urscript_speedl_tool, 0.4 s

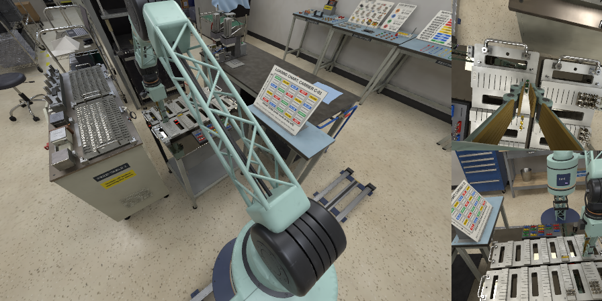R -404 725 878, 0 100 0, -62 0 79, 13. Camera 795, 0 77 64, 100 0 0

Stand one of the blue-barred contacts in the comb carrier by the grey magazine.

speedl(in_tool([-0.020, -0.039, -0.056, 0.00, 0.00, 0.02]), a=5)
rq_move(237)
